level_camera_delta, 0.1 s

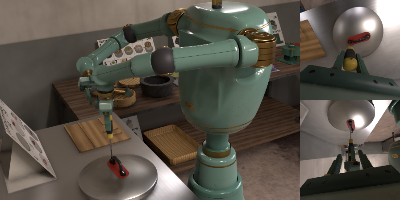R -248 645 1438, 31 48 -82, 89 16 44, 50. L -186 687 1291, 0 100 1, -1 1 -100, 33. Base. Camera 913, -1 41 91, 100 3 0

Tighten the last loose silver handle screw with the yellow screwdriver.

R500500500 L499501500500499500467
